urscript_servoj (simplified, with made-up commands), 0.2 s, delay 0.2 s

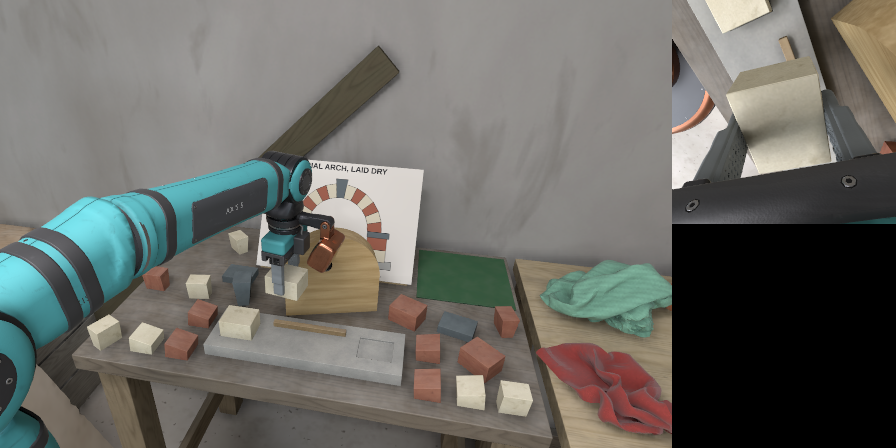R joints 28 -10 109 1 81 86, 496 -226 163, 0 1 -100, 91 -41 0, 56. Base. Camera -253 -265 696, 88 -7 -48, -7 -100 2
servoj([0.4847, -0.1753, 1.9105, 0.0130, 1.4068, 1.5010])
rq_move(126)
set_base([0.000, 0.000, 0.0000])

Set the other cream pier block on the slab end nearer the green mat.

servoj([0.7089, -0.1167, 1.9025, 0.0036, 1.3591, 1.2038])
rq_move(146)
